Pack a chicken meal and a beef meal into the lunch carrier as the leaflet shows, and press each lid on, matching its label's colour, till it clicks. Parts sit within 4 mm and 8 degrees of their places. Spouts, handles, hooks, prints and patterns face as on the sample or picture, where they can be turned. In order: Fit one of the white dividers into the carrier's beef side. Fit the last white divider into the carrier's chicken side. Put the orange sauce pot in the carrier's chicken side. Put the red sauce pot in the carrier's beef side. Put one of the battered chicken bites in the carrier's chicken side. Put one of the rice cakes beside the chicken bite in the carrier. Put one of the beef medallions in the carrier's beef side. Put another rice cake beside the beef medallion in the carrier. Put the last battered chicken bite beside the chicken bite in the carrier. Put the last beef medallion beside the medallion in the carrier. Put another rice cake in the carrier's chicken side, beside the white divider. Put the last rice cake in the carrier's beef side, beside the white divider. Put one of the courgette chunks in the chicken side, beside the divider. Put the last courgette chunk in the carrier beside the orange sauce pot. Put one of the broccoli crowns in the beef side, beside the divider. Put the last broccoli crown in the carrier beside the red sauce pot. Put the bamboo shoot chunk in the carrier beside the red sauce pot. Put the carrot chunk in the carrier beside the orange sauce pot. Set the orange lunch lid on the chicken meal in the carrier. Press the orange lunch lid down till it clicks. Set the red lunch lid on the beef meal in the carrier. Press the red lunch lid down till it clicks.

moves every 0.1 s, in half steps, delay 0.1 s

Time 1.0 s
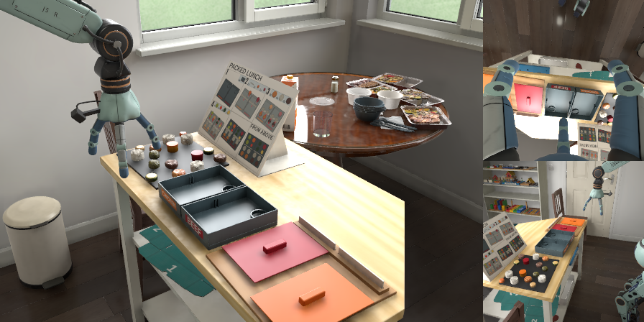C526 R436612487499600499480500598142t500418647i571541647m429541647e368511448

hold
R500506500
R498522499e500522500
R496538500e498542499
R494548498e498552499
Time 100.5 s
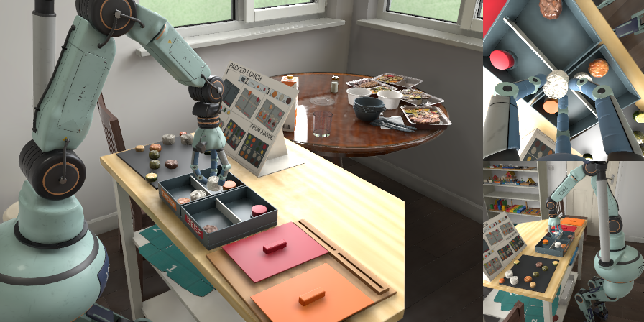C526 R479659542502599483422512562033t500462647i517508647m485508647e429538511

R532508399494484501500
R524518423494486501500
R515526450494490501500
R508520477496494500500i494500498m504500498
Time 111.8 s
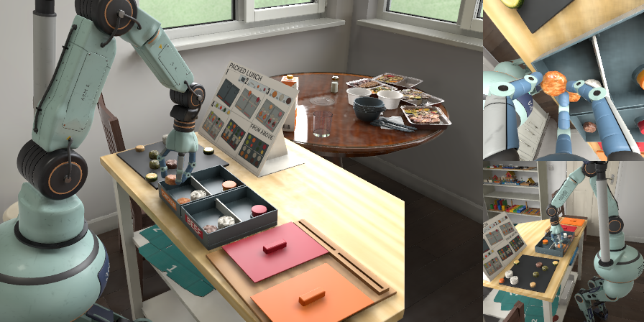C526 R454665556485598488591509460030t500455647i511506648m490507647e428539517

R500516500
R500532500500502500500
R500536500
R500534500
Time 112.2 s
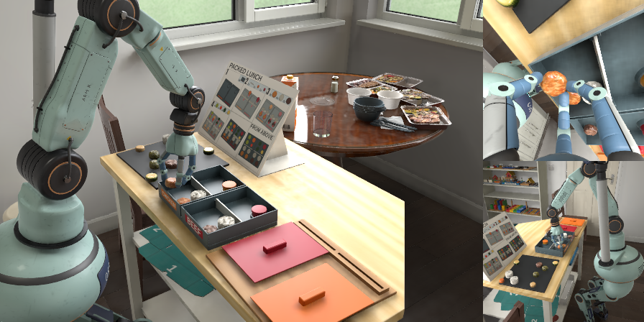C526 R454668555485598488591509459030t500455647i511506648m490507647e429540519

R500526500
R500520500
R500512500
R500506500
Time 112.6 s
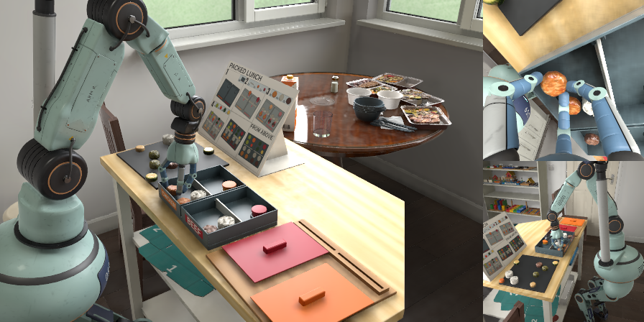C526 R454674556485598488591509459030t500455647i511506648m490507647e432543522

R500502500
hold
hold
Rt500493500i504502500m496502500
Rt500490500
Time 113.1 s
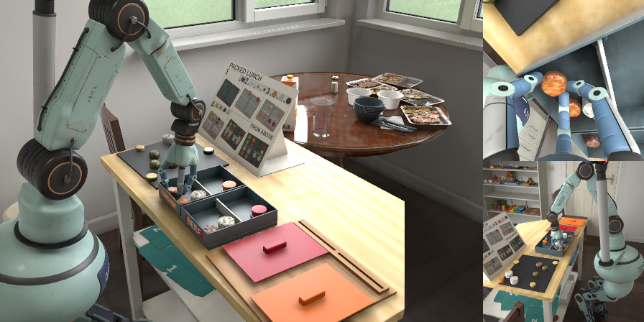C526 R454675555485598488591509459030t500455647i511506648m490507647e433543522

Rt500489499
Rt500498499i504502500m496502500
Rt500506500
Rt500511500
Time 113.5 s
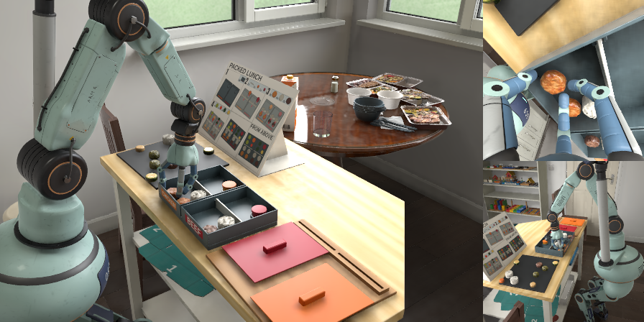C526 R454675555485598488591509459042t500446647i515508647m486509647e433543522

Rt500506500
Rm499500500
Rt500499500i500500499
Rm499500500
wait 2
R500492500
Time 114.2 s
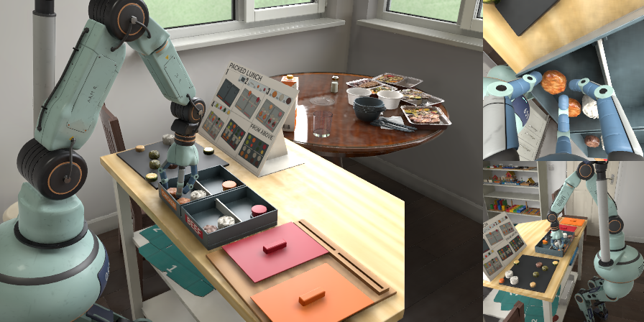C526 R454675555485598488591509459040t500454647i516509646m484510647e433543522

R500478500
R500462500
R497450505501502498500
R493446533502502497500
